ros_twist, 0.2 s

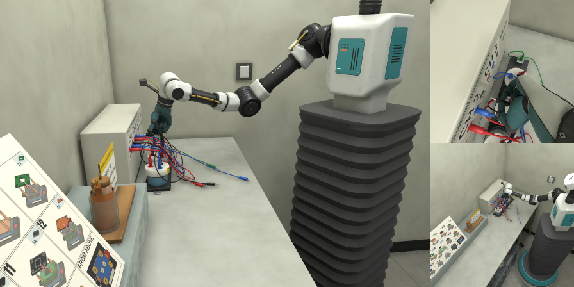R 539 -514 143, 59 19 -78, -47 -71 -53, 0, tips 18 36 107, 18 56 109, 6 45 63, -10 43 55, -22 42 50. Base. Camera 1017 562 512, -56 -76 -33, -80 59 0

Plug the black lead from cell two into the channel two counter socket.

twist: {linear: {x: 0.017, y: -0.006, z: -0.012}, angular: {x: 0.00, y: 0.00, z: 0.00}}
gripper: {position: 0.000}
thumb: {thumb_x: 0.005, thumb_y: 0.020, thumb_z: -0.020}
index: {index_x: 0.005, index_y: -0.015, index_z: -0.020}
middle: {middle_x: 0.000, middle_y: 0.000, middle_z: 0.000}
ring: {ring_x: 0.000, ring_y: 0.000, ring_z: 0.000}
little: {little_x: 0.000, little_y: 0.000, little_z: 0.000}
cmd_vel: {linear: {x: 0.000, y: 0.000}, angular: {z: 0.00}}
